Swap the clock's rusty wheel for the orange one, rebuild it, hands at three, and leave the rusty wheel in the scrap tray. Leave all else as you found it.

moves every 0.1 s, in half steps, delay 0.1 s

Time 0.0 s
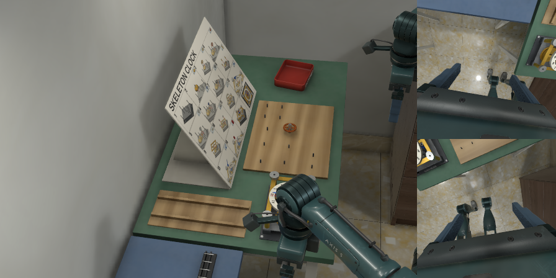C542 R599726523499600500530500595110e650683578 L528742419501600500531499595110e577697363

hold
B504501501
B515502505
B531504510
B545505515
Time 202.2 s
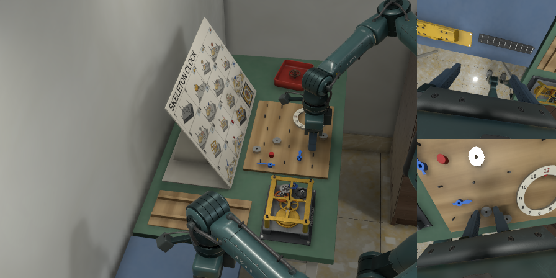C542 R553778545500600500516500599030e610706591 L489742411501600501521499598110e543697360

hold
R500502500
hold
R500500500500500500470
hold
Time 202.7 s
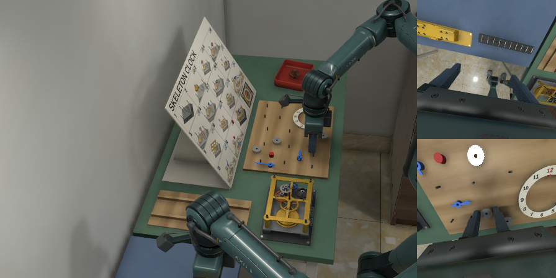C542 R553779545500600500516500599029e610707591 L489742411501600501521499598110e543697360

hold
hold
hold
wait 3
R500480500500486500500
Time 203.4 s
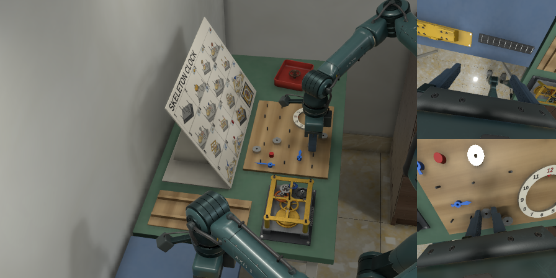C542 R553779545500600500516500599022e610707591 L489742411501600501521499598110e543697360

R499458494500470500500
R495444474500458500500
R491442450500450500500
R486452428501448498500
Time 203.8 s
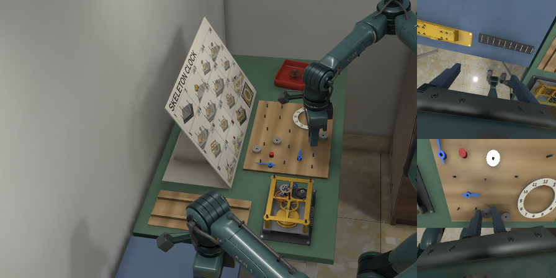C542 R553770541499600500492500600022e610705591 L489742411501600501521499598110e543697360

R484464412501448498500e422480470 Le501500498
R482470404500450500500
R483470402498450499500
R484472405498448499500
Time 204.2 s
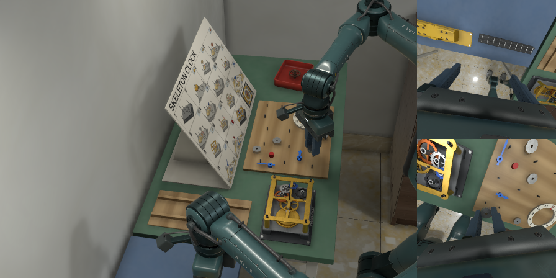C542 R550762522500600501455499589022e594701585 L489742411501600501521499598110e543697360

R484476412498448499500
R485492422499448502500
R489508434499450502500
R494522461500460500500e469504471
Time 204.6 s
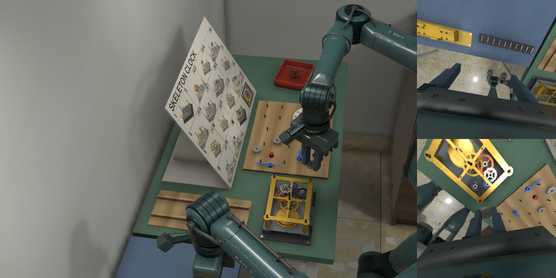C542 R547759502500600500422500562022e576700572 L489742411501600501521499598110e543697360

R498528485498470499500
R499518497500482500500
R500506500500494500500
R500500500
